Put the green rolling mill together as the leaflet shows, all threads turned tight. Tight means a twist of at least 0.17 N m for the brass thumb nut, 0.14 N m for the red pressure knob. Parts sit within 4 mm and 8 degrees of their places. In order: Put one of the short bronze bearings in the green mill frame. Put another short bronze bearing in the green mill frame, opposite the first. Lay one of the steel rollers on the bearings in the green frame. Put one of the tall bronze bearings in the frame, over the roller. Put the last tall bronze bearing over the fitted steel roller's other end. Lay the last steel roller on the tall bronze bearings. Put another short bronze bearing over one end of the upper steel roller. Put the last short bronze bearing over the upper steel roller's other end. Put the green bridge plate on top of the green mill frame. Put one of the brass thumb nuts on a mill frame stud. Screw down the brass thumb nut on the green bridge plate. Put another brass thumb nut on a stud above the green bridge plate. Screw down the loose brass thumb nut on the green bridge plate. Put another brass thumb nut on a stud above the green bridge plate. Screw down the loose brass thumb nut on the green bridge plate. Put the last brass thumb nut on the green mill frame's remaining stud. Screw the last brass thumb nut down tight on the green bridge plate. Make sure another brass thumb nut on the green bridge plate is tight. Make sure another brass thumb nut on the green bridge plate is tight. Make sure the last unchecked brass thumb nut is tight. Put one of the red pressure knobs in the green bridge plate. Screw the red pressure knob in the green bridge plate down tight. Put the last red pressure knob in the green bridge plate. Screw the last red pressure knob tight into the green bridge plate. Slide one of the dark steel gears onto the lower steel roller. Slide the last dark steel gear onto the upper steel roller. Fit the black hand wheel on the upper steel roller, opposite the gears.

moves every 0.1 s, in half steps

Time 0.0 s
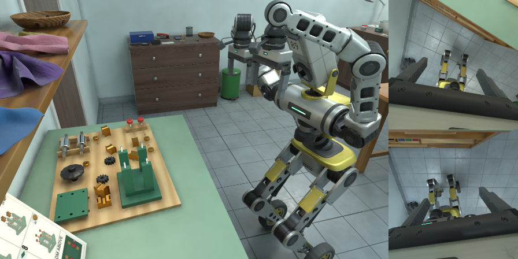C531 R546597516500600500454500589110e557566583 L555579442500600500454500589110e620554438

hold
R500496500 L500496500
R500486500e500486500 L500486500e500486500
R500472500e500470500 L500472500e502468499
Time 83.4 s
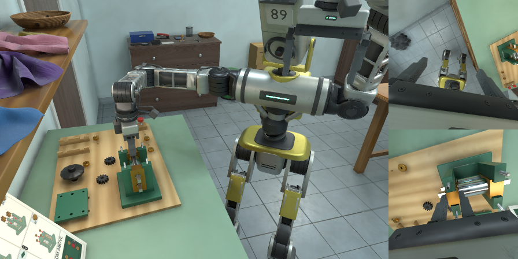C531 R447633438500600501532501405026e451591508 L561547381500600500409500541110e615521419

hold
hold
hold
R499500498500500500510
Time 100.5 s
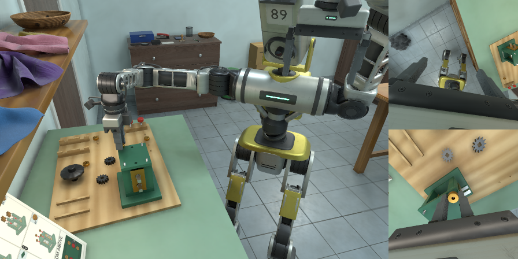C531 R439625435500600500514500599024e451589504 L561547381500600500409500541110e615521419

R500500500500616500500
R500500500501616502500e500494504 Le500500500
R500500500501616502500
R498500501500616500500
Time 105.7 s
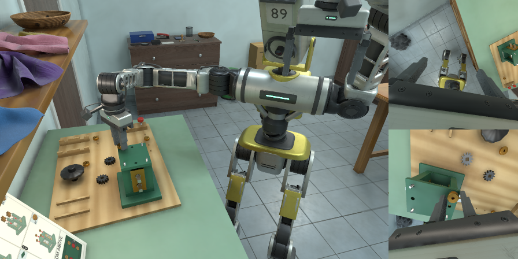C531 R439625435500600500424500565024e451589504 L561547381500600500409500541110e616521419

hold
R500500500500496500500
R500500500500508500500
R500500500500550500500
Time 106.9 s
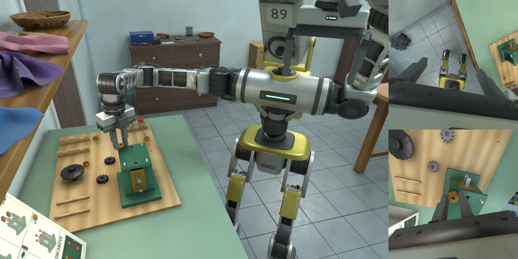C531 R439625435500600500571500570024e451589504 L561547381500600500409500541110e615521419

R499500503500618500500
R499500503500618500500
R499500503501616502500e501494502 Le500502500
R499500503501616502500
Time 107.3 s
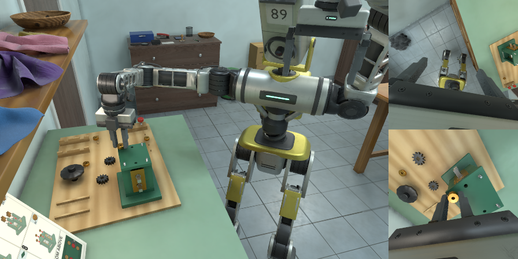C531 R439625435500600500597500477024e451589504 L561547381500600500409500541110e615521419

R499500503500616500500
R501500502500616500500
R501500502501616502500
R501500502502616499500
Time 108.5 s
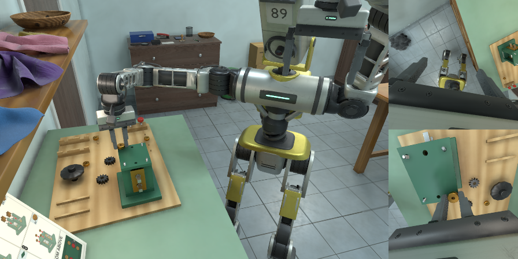C531 R439625435500600500407500463024e451588504 L561547381500600500409500541110e616521419

R500500500500524500500
hold
hold
R500500500500498500510
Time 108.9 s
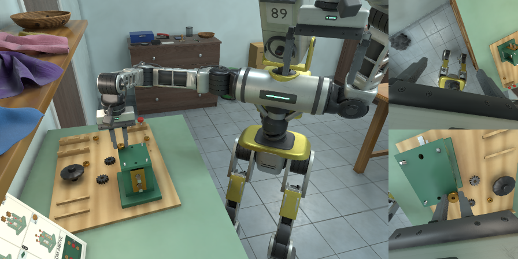C531 R439625435500600500404500473024e451589504 L561547381500600500409500541110e616521419

R500500500500498500508
hold
hold
R500500500500492500500
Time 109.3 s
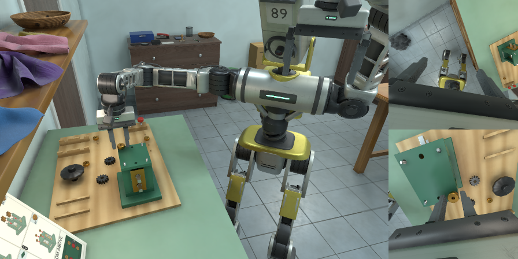C531 R439625435500600500404500473032e451589504 L561547381500600500409500541110e616521419

R500500500500452500500
R500500500500410500500
R500500500500390500500
R500500500500386500500
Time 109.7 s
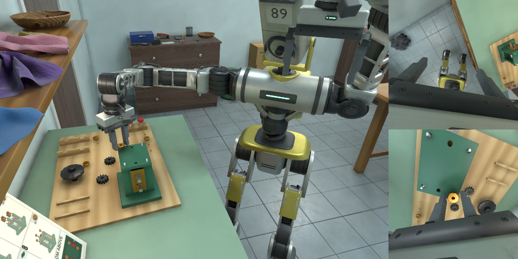C531 R439625435500600500443500418032e451589504 L561547381500600500409500541110e616521419

R500500500500386500500
R500500500500386500500
R500500500500386500500e501494502 Le500502500
R500500500500386500500
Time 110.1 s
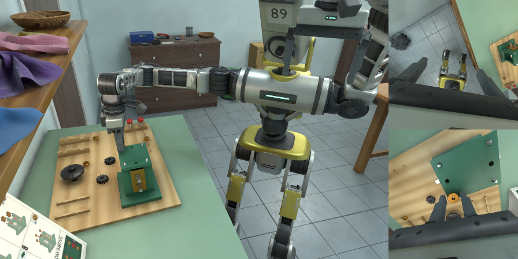C531 R439625435500600500527500404032e451589504 L561547381500600500409500541110e616521419

R500498500500388500500
R500500500500388500500
R500500500500386500500
R500500500500386500500
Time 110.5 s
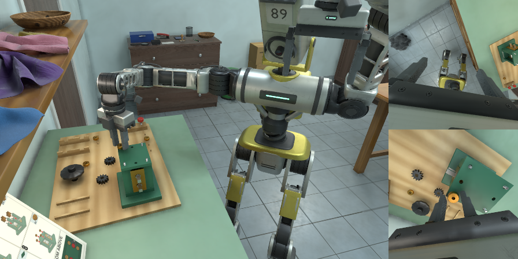C531 R439625435500600500591500458032e451589504 L561547381500600500409500541110e616521419

R500500500500386500500
R500500500500386500500
R500500500500386500500
R500500500500386500500
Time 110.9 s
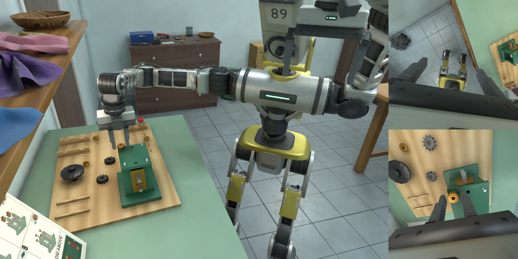C531 R439625435500600500590500543032e451589504 L561547381500600500409500541110e616521419

R500500500502386499500e501494502 Le500502500
R500500500502386499500
R500500500500386500500
R500502500500386500500
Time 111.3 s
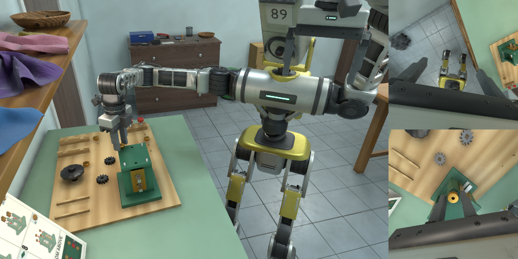C531 R439625435500600500536500593032e451588504 L561547381500600500409500541110e616521419

R500500500499386498500
R500500500499388498500
R500500500500388500500
R500500500501394502468
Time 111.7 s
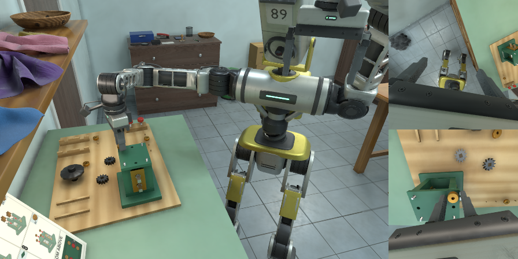C531 R439625435500600500443500582031e451589504 L561547381500600500409500541110e616521419

R500500500500434500500
R500500500502478499500
hold
R500500500500508500500
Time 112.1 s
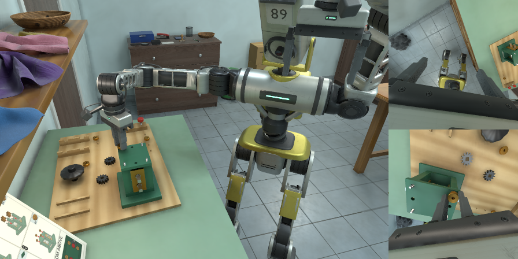C531 R439625435500600500428500570024e451589503 L561547381500600500409500541110e616521419

R498500501500548500500
R498500501500592500500
R500500500501612502500e500494504 Le500502500
R500500500501616502500
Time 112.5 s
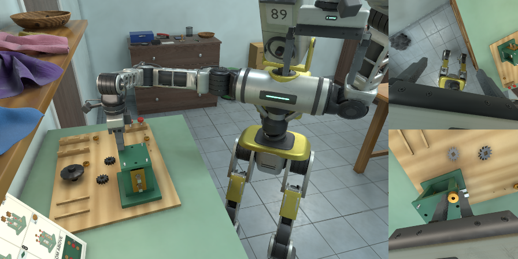C531 R439625435500600500490500599024e451589504 L561547381500600500409500541110e616521419

R498500501500616500500
R498500501500614500500
R498500501501614502500
R498500501501616502500
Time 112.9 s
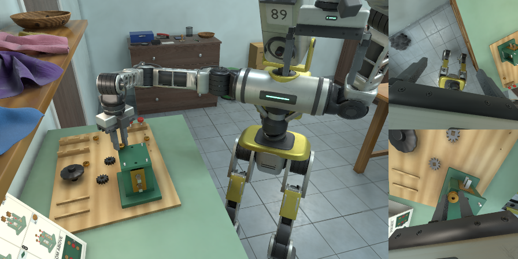C531 R439625435501600500562500579024e451589504 L561547381500600500409500541110e615521419

R498500501501616502500
R498500501501614502500
R499500503501614502500
R499500503501616502500
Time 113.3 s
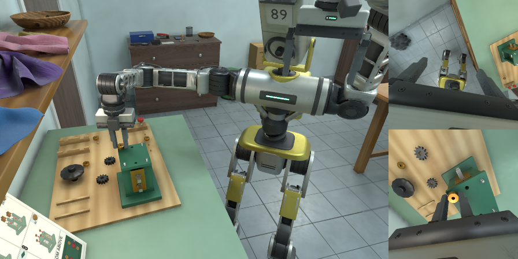C531 R439625435501600500600499503024e451589504 L561547381500600500409500541110e615521419

R499500503501616502500e499494503 Le498500501
R501500502501614502500
R501500502501614502500
R501500502501614502500
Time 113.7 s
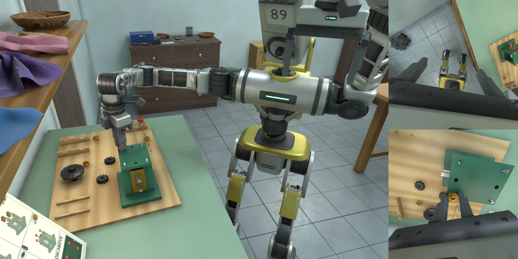C531 R439625435500600500557500418024e451589504 L561547381500600500409500541110e615521419

R501500502501616502500
R501500502500616500500
R501500502500614500500
R501500502500614500500
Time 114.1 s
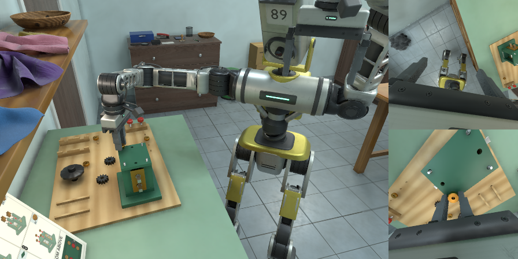C531 R439625435500600500483500401024e451589504 L561547381500600500409500541110e615521419

R500500500500614500500
R500500500500616500500e502496499
R500500500500616500500
R500500500500606500500
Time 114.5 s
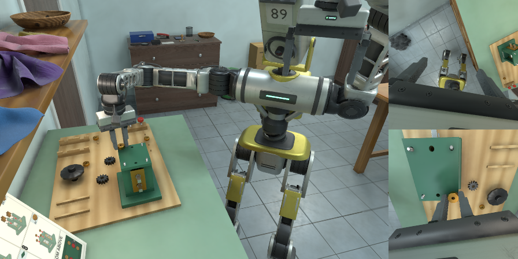C531 R439625435500600500409500459024e451589504 L561547381500600500409500541110e615521419

R500500500500566500500
hold
R500500500500504500500
hold
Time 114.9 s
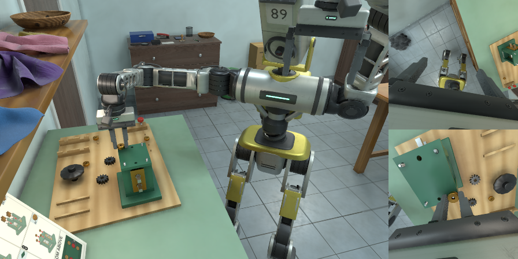C531 R439625435500600500402500478024e451589504 L561547381500600500409500541110e615521419

hold
R500500500500498500510
R500500500500498500508
R500500500500500500500
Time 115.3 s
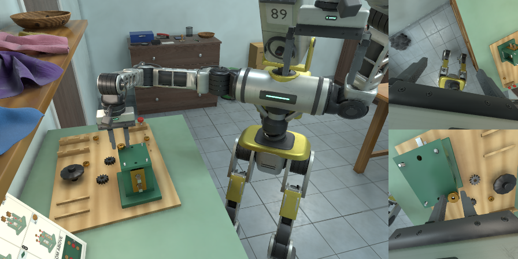C531 R439625435500600500403500477032e451589504 L561547381500600500409500541110e615521419

hold
R500500500500492500500
R500500500500452500500
R500500500500408500500
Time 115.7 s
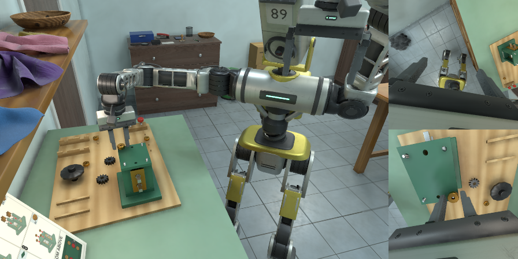C531 R439625435500600500407500462032e451589504 L561547381500600500409500541110e615521419

R500500500500390500500
R500500500500388500500
R500500500500386500500e501494502 Le500502500
R500500500500386500500
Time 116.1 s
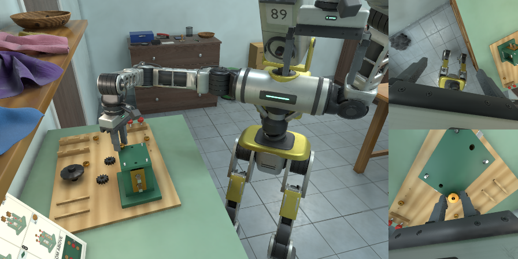C531 R439625435500600500478500402032e451589504 L561547381500600500409500541110e615521419

R500498500500386500500
R501500502502386499500
R500500500500386500500
R500502500500386500500
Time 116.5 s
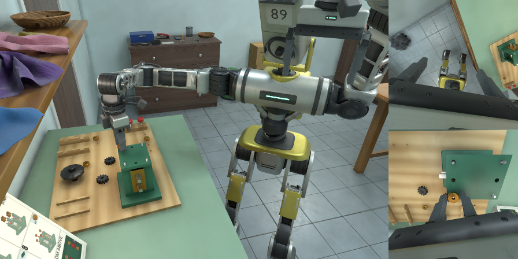C531 R439625435500600500561500421032e451589504 L561547381500600500409500541110e615521419

R500500500500386500500
R500500500500386500500
R500500500500386500500
R500500500500386500500e501496502
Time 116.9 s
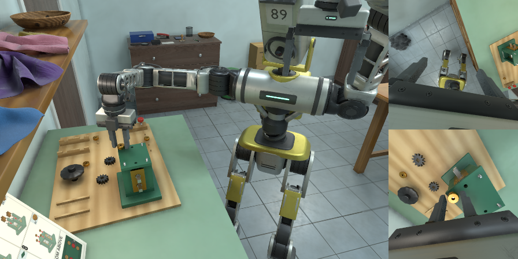C531 R439625435500600500600500496032e451589504 L561547381500600500409500541110e615521419

R500500500500388500500
R500500500500388500500
R500500500502386499500
R500500500502386499500
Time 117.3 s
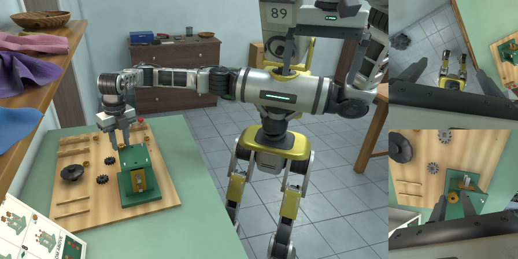C531 R439625435500600500575500566032e451589504 L561547381500600500409500541110e616521419

R500500500500386500500
R498500501499386498500
R498500501500386500500
R500500500500386500500e500494500 Le500502500
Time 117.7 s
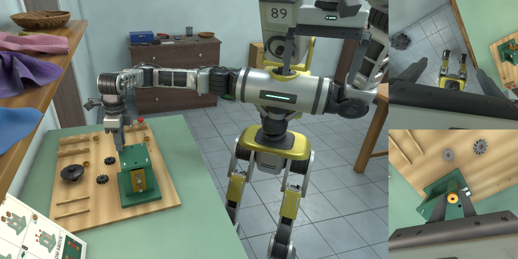C531 R439625435500600500487500599032e451589504 L561547381500600500409500541110e616521419

R502500499502386499500
R500500500500396500468
R500500500500436500500
R500500500500478500500
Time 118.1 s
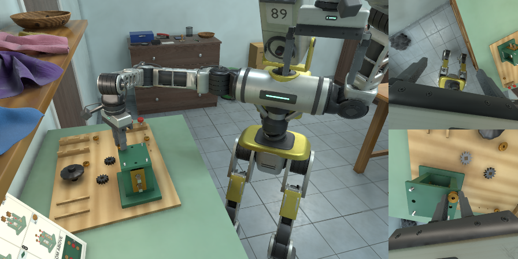C531 R439625435500600500432500573024e451589504 L561547381500600500409500541110e616521419

hold
R498500501500508500500
R498500501500548500500
R498500501500592500500
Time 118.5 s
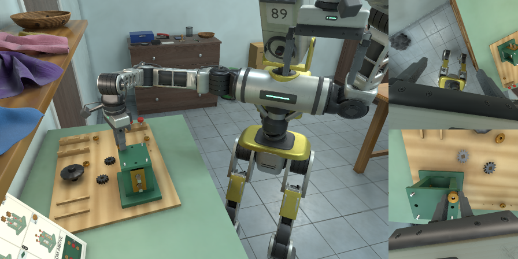C531 R439625435500600500452500588024e451589504 L561547381500600500409500541110e616521419

R498500501500612500500
R498500501500616500500
R498500501500616500500
R498500501501614502500
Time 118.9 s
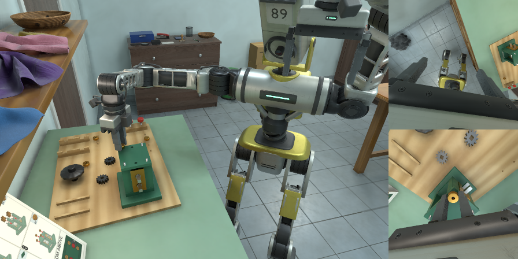C531 R439625435500600500536500593024e451589504 L561547381500600500409500541110e616521419

R498500501501614502500e500494500 Le500502500
R498500501500616500500
R498500501500616500500
R499500503500616500500
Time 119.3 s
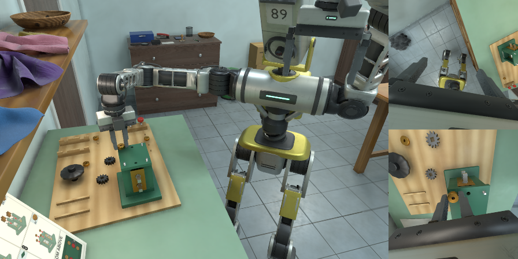C531 R439625435500600500595500532024e451589504 L561547381500600500409500541110e616521419

R499500503501614502500
R499500503501614502500
R499500503500614500500
R499500503500614500500
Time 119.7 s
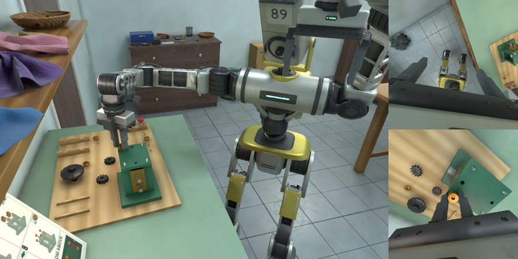C531 R439625435500600500586500448024e451589504 L561547381500600500409500541110e616521419

R501500502500614500500
R501500502500614500500e500494500 Le500502500
R501500502502614499500
R501500502502614499500
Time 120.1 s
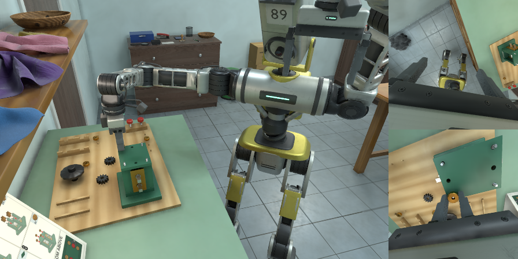C531 R439625435500600500526500403024e451588504 L561547381500600500409500541110e615521419

R501500502500614500500
R501500502501614502500
R501500502500614500500
R500500500500614500500
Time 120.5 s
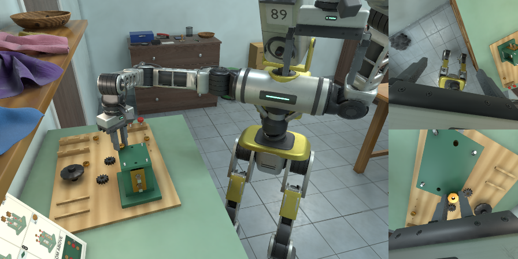C531 R439625435500600500434500425024e451589504 L561547381500600500409500541110e615521419

R500500500500614500500
R500500500500606500500
R500500500500566500500
hold
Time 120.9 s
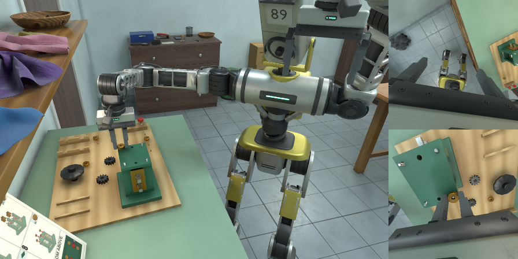C531 R439625435500600500403500477024e451589504 L561547381500600500409500541110e615521419

hold
hold
R500500500500500500510
R500500500500500500508
hold
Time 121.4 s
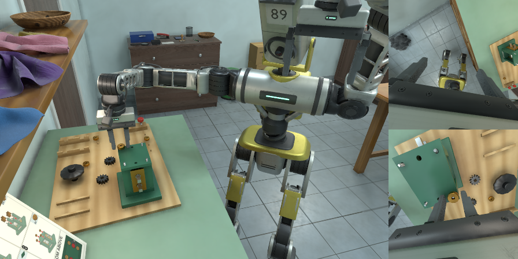C531 R439625435500600500403500478032e451589504 L561547381500600500409500541110e615521419

hold
R500500500500474500500e502494503
R500500500500428500500
R500500500500396500500
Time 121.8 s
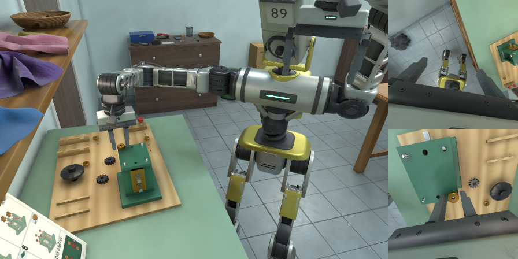C531 R439625435500600500412500453032e451588504 L561547381500600500409500541110e616521419

R500500500502388499500
R500500500502386499500
R500500500500386500500
R500500500500386500500
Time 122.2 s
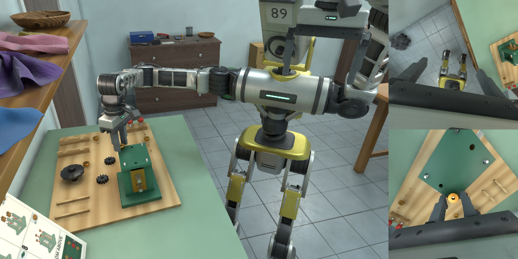C531 R439625435500600500478500402032e451589504 L561547381500600500409500541110e616521419

R500500500500386500500
R500500500499386498500
R500500500499386498500e500494504 Le500502500
R500500500500388500500
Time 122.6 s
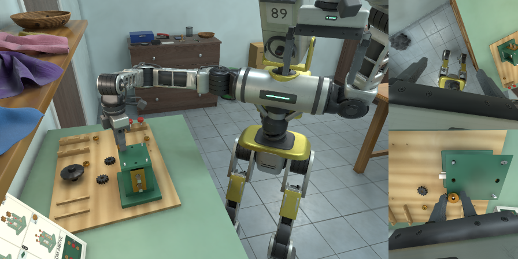C531 R439625435500600500561500421032e451589504 L561547381500600500409500541110e616521419

R500498500500388500500
R500500500500386500500
R500500500500386500500
R500500500500386500500
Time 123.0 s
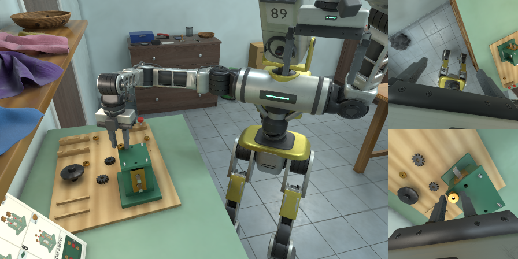C531 R439625435500600500600500495032e451589504 L561547381500600500409500541110e616521419

R500500500500386500500
R500500500500386500500
R500500500500386500500
R500500500502386499500
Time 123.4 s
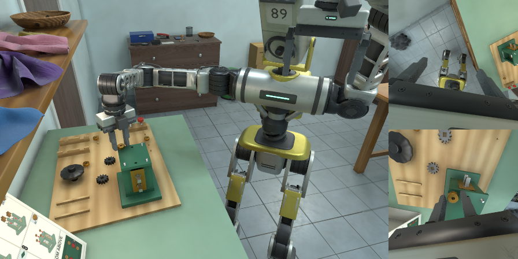C531 R439625435500600500567500574032e451589504 L561547381500600500409500541110e616521419

R500500500502386499500e500494500 Le500502500
R500500500500386500500
R500500500499386498500
R500502500502386499500
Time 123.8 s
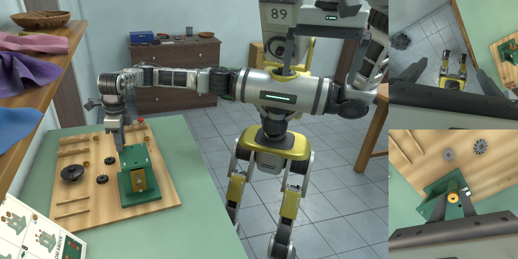C531 R439625435500600500487500599032e451589504 L561547381500600500409500541110e616521419

R500500500500388500500
R500498500500412500468
R500500500500458500500
hold
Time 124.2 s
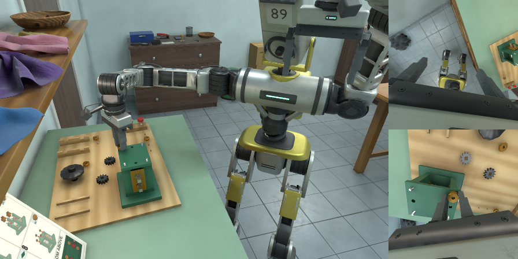C531 R439625435500600500432500573024e451589504 L561547381500600500409500541110e616521419

hold
R500500500500524500500
R500502500500568500500
R500502500500596500500
